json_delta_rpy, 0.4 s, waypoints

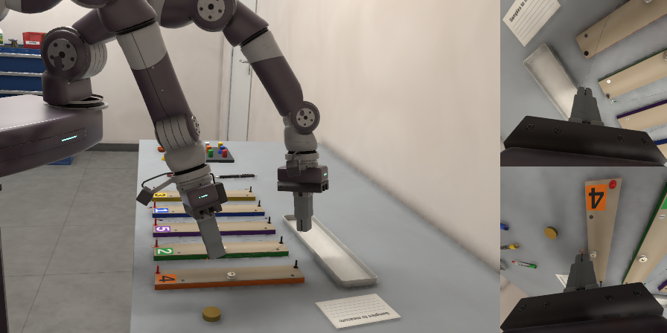R 450 107 894, 38 1 -93, -64 72 -26, 1. L 553 308 893, 17 -11 -98, -98 7 -18, 1. Camera 793 -583 1286, -37 88 -29, 91 40 7

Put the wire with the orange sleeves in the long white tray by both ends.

{"right": {"position": {"x": 71.1, "y": 47.4, "z": -1.3}, "rotation": {"roll": -6.2, "pitch": -12.1, "yaw": 23.2}, "grip": 0.00}, "left": {"position": {"x": -16.3, "y": 71.4, "z": -1.1}, "rotation": {"roll": -5.3, "pitch": -7.4, "yaw": 24.5}, "grip": 0.00}}
